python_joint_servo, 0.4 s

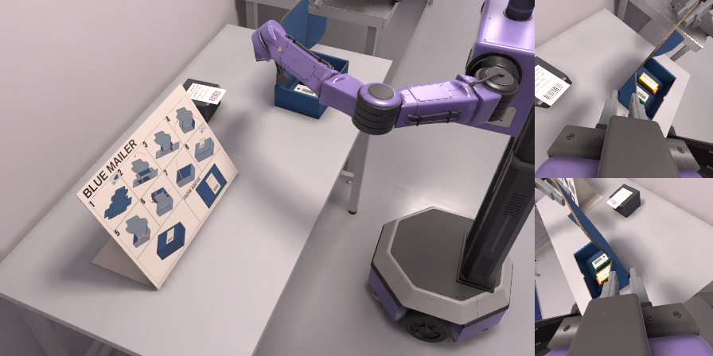R joints 105 54 76 82 -28 -65 -24, 633 -197 230, 29 68 -68, 86 -49 -13, 23. L joints 98 45 86 76 -32 -68 -21, 645 138 230, 24 -70 -68, -89 -43 13, 23. Torso joints 710. Base. Camera 171 1344 1060, 27 -65 -72, -93 -38 0
right.servo_j([1.834, 0.937, 1.327, 1.423, -0.490, -1.131, -0.421])
right.gripper.move(0.023)
left.servo_j([1.709, 0.789, 1.493, 1.334, -0.561, -1.180, -0.367])
left.gripper.move(0.023)
torso.move(0.710)
base.move(0.000, 0.000, 0.000)

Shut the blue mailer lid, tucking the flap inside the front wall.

right.servo_j([1.381, 0.776, 1.635, 0.930, 0.170, -1.575, -1.153])
right.gripper.move(0.036)
left.servo_j([1.320, 0.588, 1.808, 0.797, 0.033, -1.638, -1.075])
left.gripper.move(0.036)
